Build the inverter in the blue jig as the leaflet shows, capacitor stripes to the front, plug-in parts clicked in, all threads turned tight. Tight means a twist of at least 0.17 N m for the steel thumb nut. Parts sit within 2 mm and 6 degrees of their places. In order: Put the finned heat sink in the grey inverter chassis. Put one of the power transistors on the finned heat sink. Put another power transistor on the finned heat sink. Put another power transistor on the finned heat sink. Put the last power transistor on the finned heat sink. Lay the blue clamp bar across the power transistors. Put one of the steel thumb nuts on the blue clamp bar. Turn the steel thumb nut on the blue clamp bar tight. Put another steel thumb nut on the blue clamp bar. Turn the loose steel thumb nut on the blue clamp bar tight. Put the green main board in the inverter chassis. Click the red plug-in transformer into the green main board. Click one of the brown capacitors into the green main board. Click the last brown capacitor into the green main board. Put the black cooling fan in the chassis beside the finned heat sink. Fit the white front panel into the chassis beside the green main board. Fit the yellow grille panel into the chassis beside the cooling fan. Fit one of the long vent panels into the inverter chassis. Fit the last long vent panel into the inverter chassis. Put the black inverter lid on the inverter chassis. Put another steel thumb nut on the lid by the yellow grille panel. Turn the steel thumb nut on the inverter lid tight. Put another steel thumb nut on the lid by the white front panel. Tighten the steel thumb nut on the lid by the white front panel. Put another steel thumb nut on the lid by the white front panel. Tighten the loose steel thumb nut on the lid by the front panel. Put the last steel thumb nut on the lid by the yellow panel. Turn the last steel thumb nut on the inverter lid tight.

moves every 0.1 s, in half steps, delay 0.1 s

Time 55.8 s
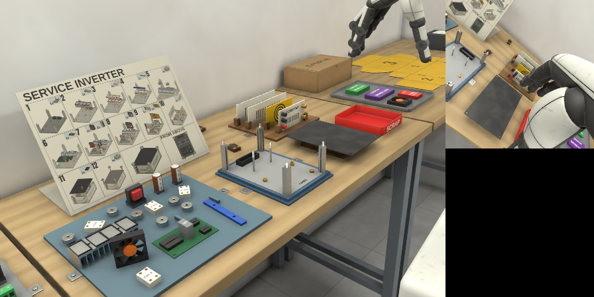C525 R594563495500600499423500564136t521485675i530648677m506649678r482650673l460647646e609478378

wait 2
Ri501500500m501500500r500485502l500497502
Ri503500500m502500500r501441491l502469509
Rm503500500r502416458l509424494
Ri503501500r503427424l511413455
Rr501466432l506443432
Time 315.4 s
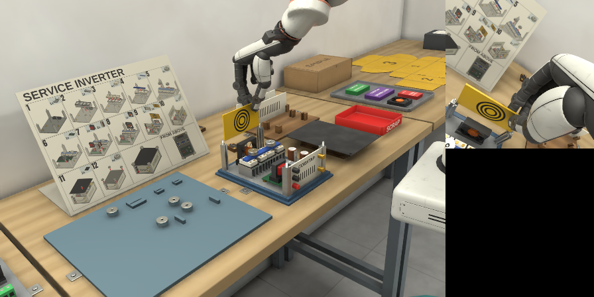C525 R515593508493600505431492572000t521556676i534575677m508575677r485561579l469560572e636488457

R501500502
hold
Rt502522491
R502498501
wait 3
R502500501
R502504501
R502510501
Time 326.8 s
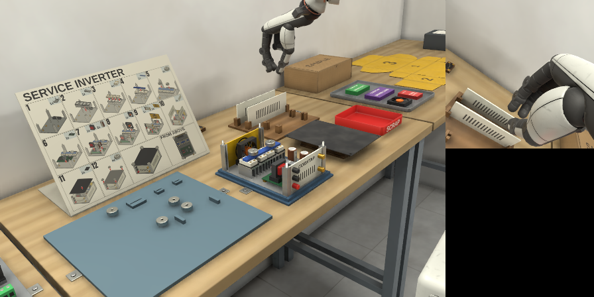C525 R537587571489599512431484570009t521551677i533581678m509582678r486557594l470555585e604510448

hold
hold
hold
hold
hold
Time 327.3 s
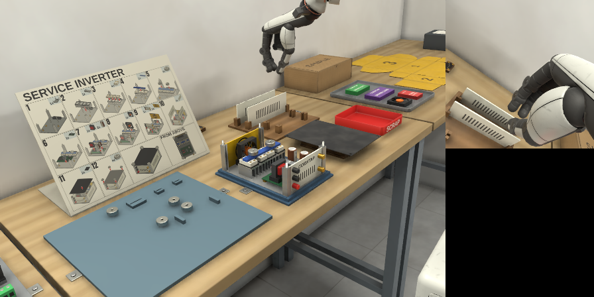C525 R537587572489599512431484570009t521551677i533581678m509582678r486557594l470555585e604510448

R501502498
R501516498e500518500
R501534498e500536500
R499546498e499546502
R499548498e499544502
R501542498e500540500
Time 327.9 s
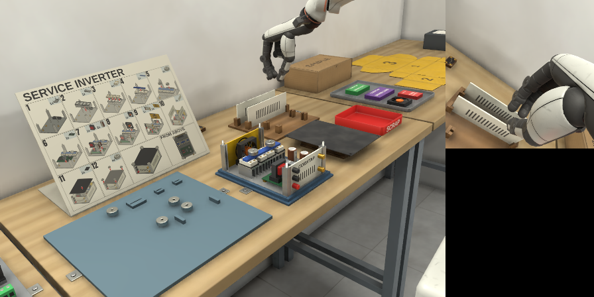C525 R537595572489599511431484570009t521551677i533581678m509582678r486557594l470555585e604516448

R501532498e500540500
R501516498e499534498
hold
hold
hold
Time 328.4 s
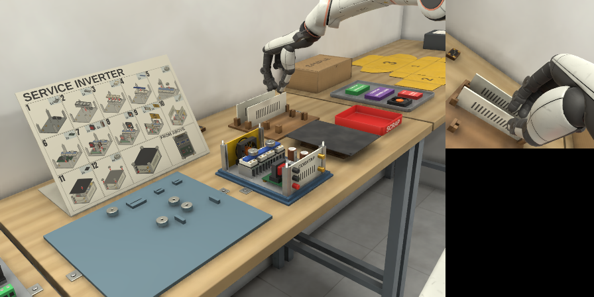C525 R537602572489599512431484570009t521551677i533581678m509582678r486557594l470555585e604525448

hold
hold
R485488519498500499500t500497500i500504500m500503500
R470480540495500497500
R462490548494502495500
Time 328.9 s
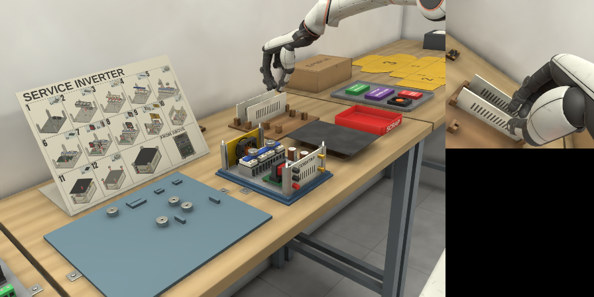C525 R536601573489599511430485570010t521550677i533582678m509582678r486557594l470555585e603527450

R465504545495502497500
R472510533498500499500
R487510518500500500500
R495502506
hold
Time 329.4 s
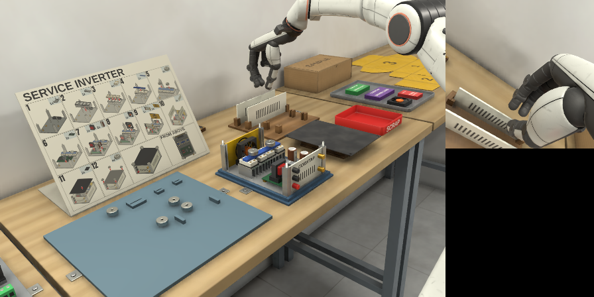C525 R529603584492600506430491571016t521548677i533585678m509585678r486557594l470555585e596543463

hold
R499498498500500500500
hold
hold
hold
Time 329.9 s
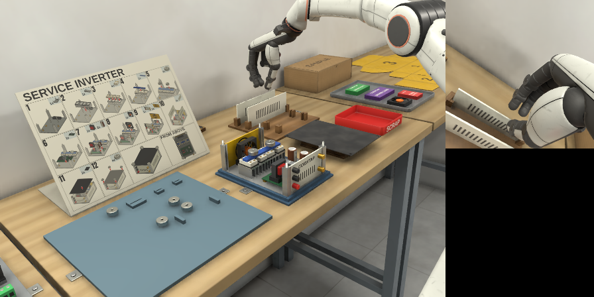C525 R528603584492600506431490571016t521548677i533585678m509585678r486557594l470555585e596544463

hold
hold
R502496499
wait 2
R499498498
hold
R493506496
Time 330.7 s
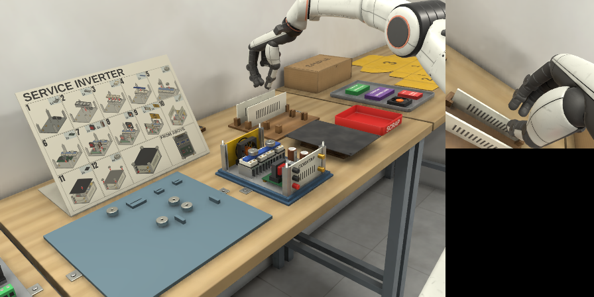C525 R528602584492599506431490571016t521548677i533585678m509585678r486557594l470555585e596544463

R476524490
R468540489502500499500
R474542491
R488534493
R497522497
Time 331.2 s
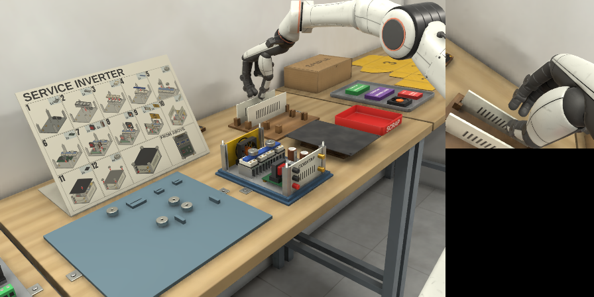C525 R522611583493600507431490571016t521548677i533585678m509585678r486557594l470555585e594545463

R499512498501500502500
hold
hold
hold
Rt501507500i500494500m500494500
hold
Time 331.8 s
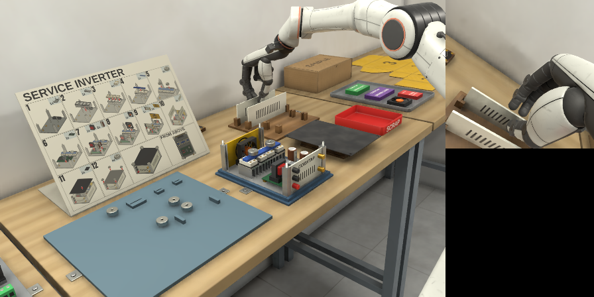C525 R522614583492599507431489571016t521548677i533585678m509585678r486557594l470555585e594545463

Ri500494500m500494500
Rt500506500i500494500m500494500
Rt500505500i500494500m500494500
Rt500502499i500498499m500498499
Rt500508496i499497498m500497497r500501497l501500498
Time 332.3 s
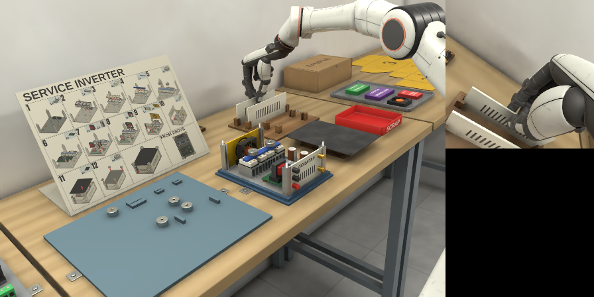C525 R522613583492599507431489571000t522555678i534576679m509576679r486557594l470555585e594545463

Rt501514494i498495497m499495496r500500496l501501496
R501486498t501515494r500500496
R501464498i499494497m499494497r500500496l501501496
R501444496t502514496i499494498r500500496l501501496
R500436492500498500500r500500496
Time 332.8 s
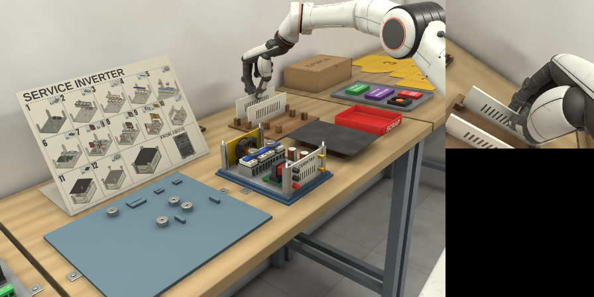C525 R522609583492599507431489571000t521557676i533576677m509577678r486557589l470556580e594545462

R499434475500490500500r500501496l500501497
R497434445500478500500r500501496l500501497
R495436416500466500500
R491446396500458500500i499493497r500501496l500501497
R491460388498454499500
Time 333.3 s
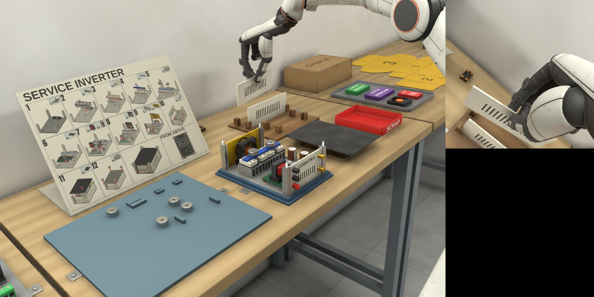C525 R521592569490599506418488556000t522557676i533577678m509577678r486558583l470558575e596535456

R490470384496452499500
R490476380496450499500r499502498l500501499
R490482378496450499500
R488486381496452499500
R488488381496450499500
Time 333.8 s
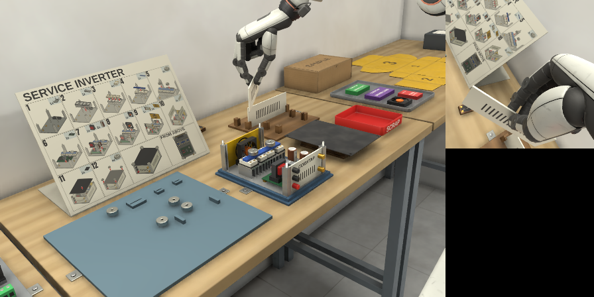C525 R518585537489599502402489515000t522557676i534577678m509577678r486560580l469560573e600522443

R490490380496450499500
R490492380496450499500
R490496378496450499500
R488498381495450497500
R488500381495450497500
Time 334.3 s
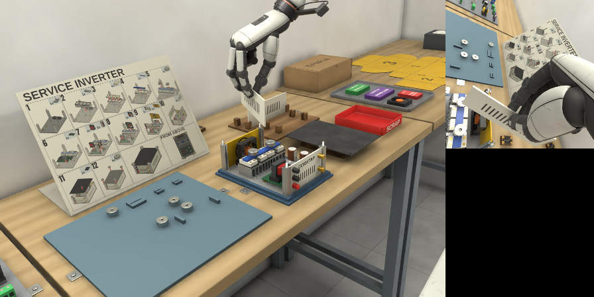C525 R515584505489599497406489469000t522557676i534577678m509577678r486560580l469560573e601515432

R488504381496450499500
R492508384496452499500
R492510398495458497500
R494516423495468497500
R497528455496482499500
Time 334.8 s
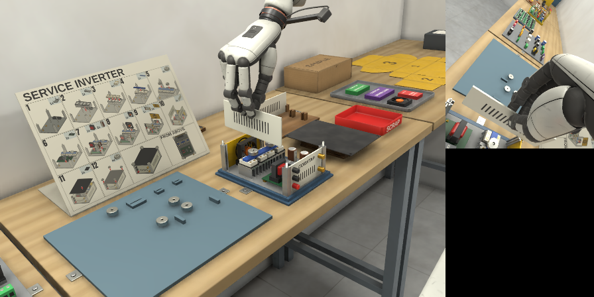C525 R513585477492599493425489435000t522557676i534577678m509577678r486560580l469560573e600512424

R501534481496492499500
R500528492
R501516498
hold
hold
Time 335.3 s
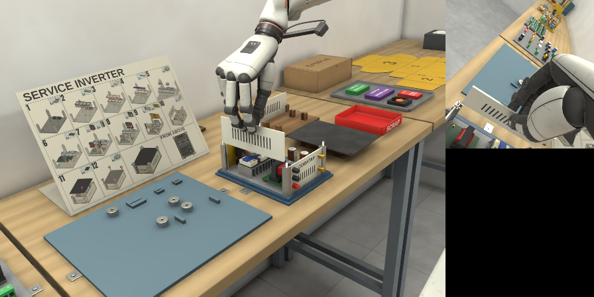C525 R512592471493599491431489429000t522557676i534577678m509577678r486560580l469560573e598512424

hold
hold
hold
R502500499
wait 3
R503500497504502499500
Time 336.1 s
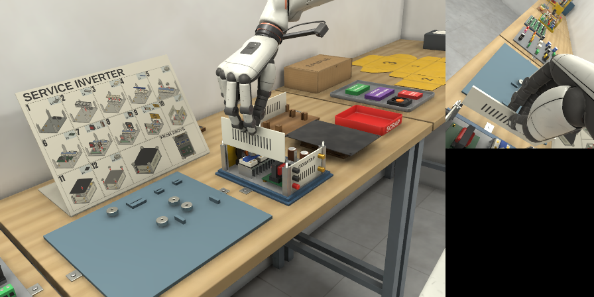C525 R512592471493599491431488429000t522557676i534577678m509577678r486560580l469560573e598512424

R501504498505504496500
R501504498503504497500
R502504499
R504502499
R502504499
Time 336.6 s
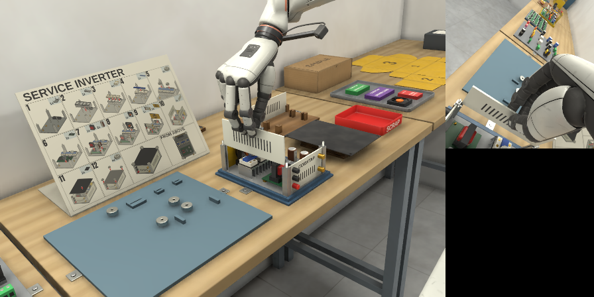C525 R512594471495600493429492430000t522557676i534577678m509577678r486560580l469560573e598512423

R502512499
R502518499
hold
hold
R504498499
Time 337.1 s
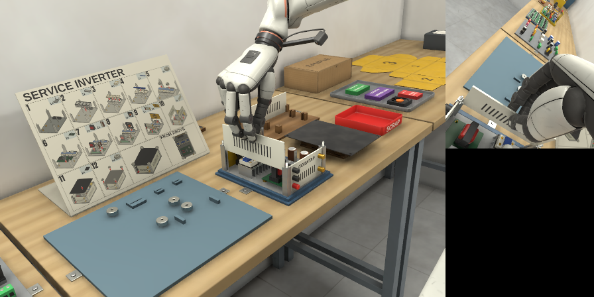C525 R512597471495600493429492430000t522557676i534577678m509577678r486560580l469560573e598512423

hold
R502500499
R501508498
R501520498502500499500
R502534499
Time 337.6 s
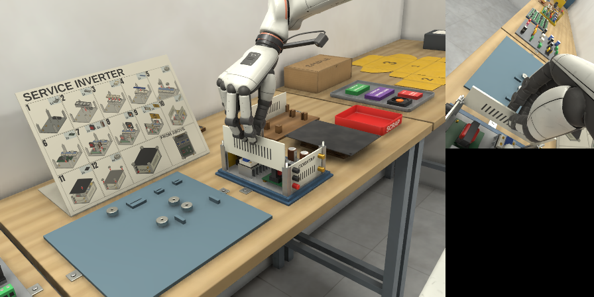C525 R512599471495600493429492430000t522557676i534577678m509577678r486560580l469560573e598512423

R502544499
R502546499
R502540499
R504526499
R504516499
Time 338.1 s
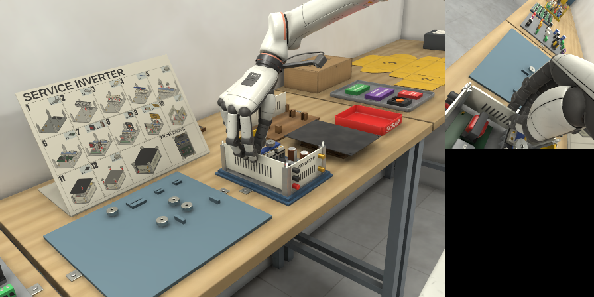C525 R512611471495600494429492430000t522557676i534577678m509577678r486560580l469560573e596514426

R502506499
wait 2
Rt501507498i499496499m500497499
Rt499500500i500499500m500499500
Rt500499500i500501500m500501500
Rt500498500i500502500m500502500
Rt500498500i500503500m500503500
Rt500497500i500503500m500503500
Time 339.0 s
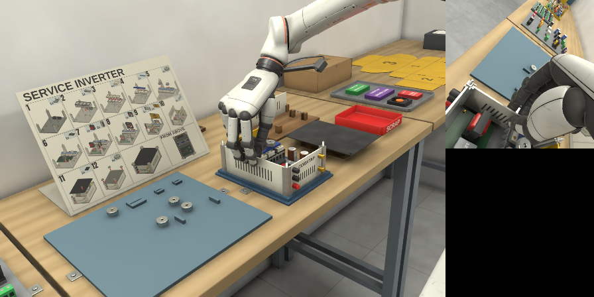C525 R512612471495600494429492430002t522555677i534578678m509578678r486560580l469560573e596514426

Rt500494500i500505500m500505500r500500504l501497503
Rr500498505l500498504
Rr500496506l501497508
Rr500498507l500499505
R502486501
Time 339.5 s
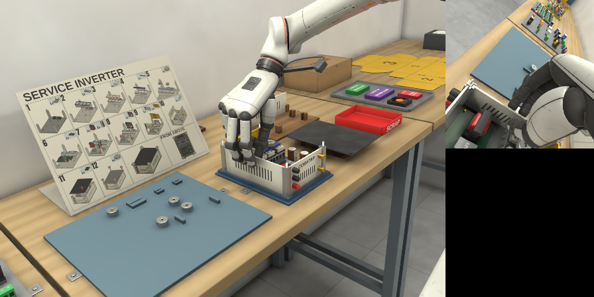C525 R512612471495600494429492430013t521549677i534584678m509584678r486558585l469557577e596514426

R504464507500504500500r500500506l501500502
R508450529500514500500r500500503l501500502
R517452560498526501500r500500503l501500502
R523462587498538501500r500500502l500500502
R527474600501544502500r500500502l500500502
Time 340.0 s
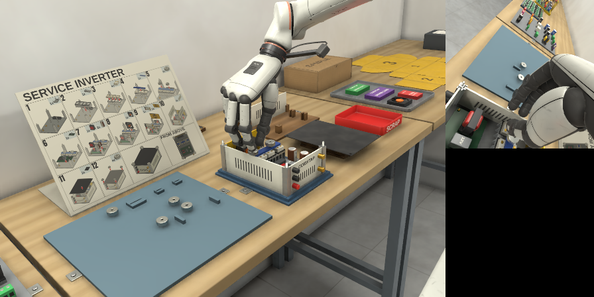C525 R514603478495600494422492438014t522549677i534584678m509584678r486557592l469556582e598513426

R529480608501548502500
R530486612501550502500l501499501
R530492610502550501500l501499501
R528494611502550501500
R527496609505548503500
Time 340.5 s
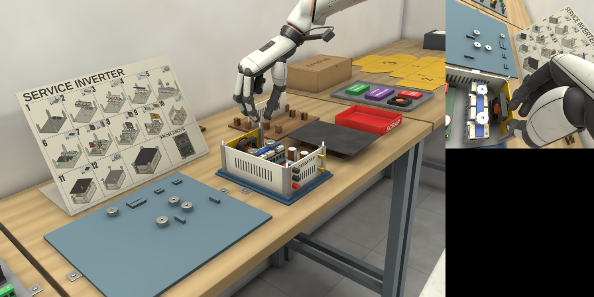C525 R521599508492600495403491479014t522549677i534584678m509584678r486557594l470555584e602515433

R530498610505548503500
R530498610504550501500
R528502611504550501500
R525502609505550503500
R527504609505550503500
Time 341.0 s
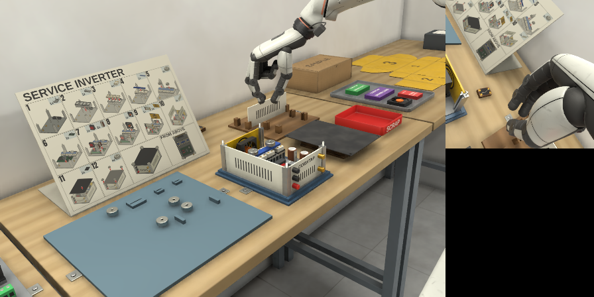C525 R528599539490600500403491525014t522549677i534584678m509584678r486557594l470555585e604519441

R527504607506548500500
R524506604506546500500
R520506590506540500500
R518506570506532500500
R511504545504522501500
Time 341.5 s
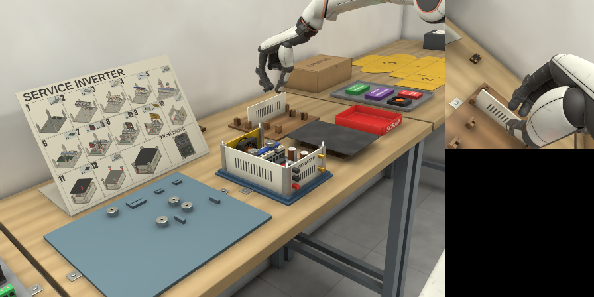C525 R535601568491599504423490563014t522549677i534584678m509584678r486557594l470555585e603527450

R505502526504514499500
R501504512504508499500
hold
R501498498
hold
